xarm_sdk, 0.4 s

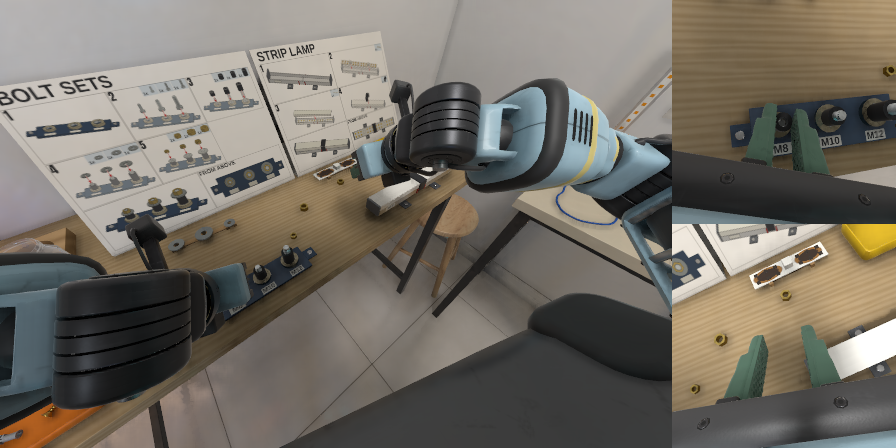R 566 -213 917, 71 6 -70, 8 -100 -1, 33. L 446 86 847, 59 -2 -81, -1 -100 1, 16. Base. Head -20 48. Camera 226 -27 1179, 63 -23 -74, -34 -94 0
right.set_servo_cartesian([565.5, -212.9, 916.5, -178.9, -45.5, 3.5])
right.set_gripper_position(258)
left.set_servo_cartesian([445.8, 85.9, 847.3, 179.0, -36.0, 0.2])
left.set_gripper_position(121)
base.move(0.0, 0.0, 0.0)
head.move(-20.0, 48.1)

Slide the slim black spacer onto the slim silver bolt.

right.set_servo_cartesian([565.5, -212.9, 916.7, -178.9, -45.5, 3.6])
left.set_servo_cartesian([445.6, 85.9, 835.7, 179.0, -36.0, 0.1])
left.set_gripper_position(102)
base.move(0.1, 0.0, 0.0)
